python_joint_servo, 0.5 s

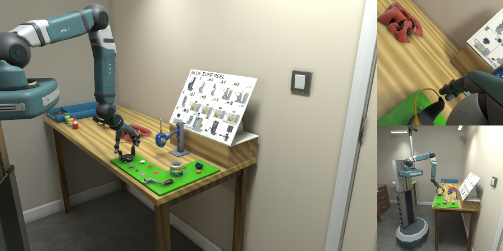R joints -44 66 119 -42 4, 369 323 878, -3 4 -100, 76 65 0, 96, tips 15 -12 123, 24 106 124, 6 106 125. Torso joints 852. Base. Camera 419 -990 1391, 17 94 -30, 98 -18 0
arm.servo_j([-0.767, 1.144, 2.084, -0.736, 0.074])
arm.gripper.move(0.096)
arm.move_thumb(0.015, -0.012, 0.123)
arm.move_index(0.024, 0.106, 0.124)
arm.move_middle(0.006, 0.106, 0.125)
torso.move(0.852)
base.move(0.000, 0.000, 0.000)

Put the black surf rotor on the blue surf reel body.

arm.servo_j([-0.768, 1.231, 2.020, -0.761, 0.074])
arm.move_thumb(0.016, -0.012, 0.123)
arm.move_index(0.024, 0.106, 0.125)
arm.move_middle(0.006, 0.107, 0.125)
